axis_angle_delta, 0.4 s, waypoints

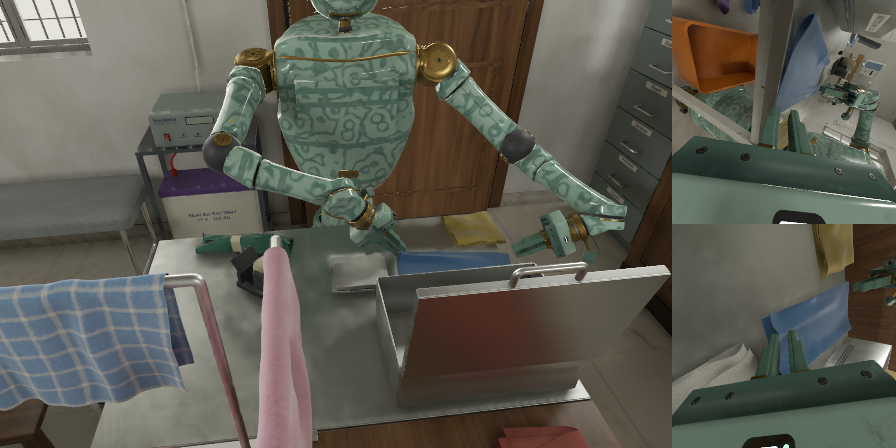R 447 110 38, 2 67 -74, 5 74 67, 13. L 459 407 29, -3 -88 -47, 2 -47 88, 13. Base. Camera 1332 -43 769, -81 0 -59, 2 100 -3

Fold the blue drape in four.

right position: -0.2 -2.6 2.7; rotation: 0.02 0.58 -0.81 9.5; gripper: 2.1
left position: 1.3 0.6 1.3; rotation: 0.97 -0.16 0.18 3.0; gripper: 1.1
base: 0.0 0.0 0.0
